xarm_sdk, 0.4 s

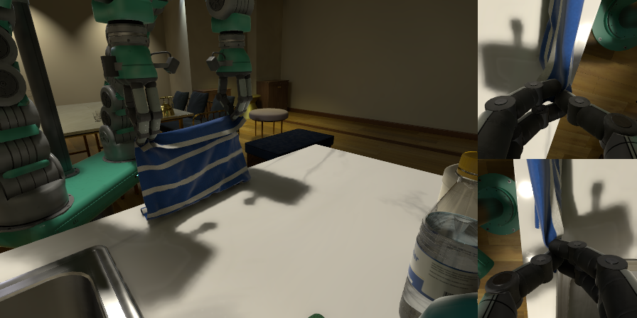R 440 -277 1094, 1 -1 -100, 81 -59 2, 0, tips 0 -2 146, 12 0 145, -12 7 147. L 568 -70 1096, 1 0 -100, -89 46 -1, 0, tips 0 6 144, 12 -4 147, -12 3 143. Camera 693 -691 1211, -17 92 -35, 98 18 -2
right.set_servo_cartesian([440.4, -276.7, 1094.3, 179.0, 0.0, 53.7])
right.set_gripper_position(0)
right.move_thumb(0.0, -2.2, 145.6)
right.move_index(11.5, 0.0, 144.8)
right.move_middle(-11.5, 6.8, 147.2)
left.set_servo_cartesian([567.7, -69.8, 1095.5, -179.5, 0.1, -117.6])
left.set_gripper_position(0)
left.move_thumb(0.0, 6.3, 143.8)
left.move_index(11.5, -4.3, 147.0)
left.move_middle(-11.5, 3.1, 143.3)

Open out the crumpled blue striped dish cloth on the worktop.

right.set_servo_cartesian([379.8, -226.8, 1138.6, 180.1, 0.0, 52.3])
right.move_thumb(0.0, 22.8, 129.8)
right.move_index(11.5, -13.9, 137.1)
right.move_middle(-11.5, -14.7, 135.8)
left.set_servo_cartesian([531.1, -29.1, 1139.4, -179.9, -0.2, -127.0])
left.move_thumb(0.0, -13.9, 131.8)
left.move_index(11.5, 15.7, 136.2)
left.move_middle(-11.5, 14.1, 136.7)
